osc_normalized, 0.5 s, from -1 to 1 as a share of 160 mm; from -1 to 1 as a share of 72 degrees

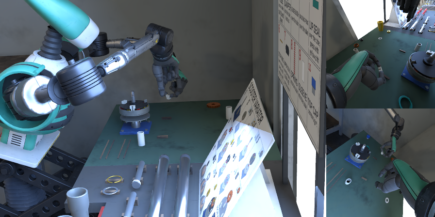R 475 -17 172, 0 -1 -100, 1 100 -1, 8, tips 15 30 124, 15 63 126, 7 44 74, -10 40 66, -22 39 60. L 473 201 78, -29 -39 -87, -80 60 0, 6, tips 18 -32 106, 18 -61 108, 7 -45 62, -10 -42 56, -22 -42 51. Base. Camera 623 -1530 626, -9 94 -32, 99 7 -7

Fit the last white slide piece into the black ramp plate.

[-0.009, 0.020, 0.001, 0.000, 0.000, 0.000, 0.84, 0.000, 0.000, 0.000, 0.000, 0.000, 0.000, 0.000, 0.000, 0.000, 0.000, 0.000, 0.000, 0.000, 0.000, 0.000, -0.451, -0.406, 0.360, 0.005, -0.004, -0.253, 1.00, 0.000, 0.000, 0.000, 0.000, 0.000, 0.000, 0.000, 0.000, 0.000, 0.000, 0.000, 0.000, 0.000, 0.000, 0.000, 0.000, 0.000, 0.000]
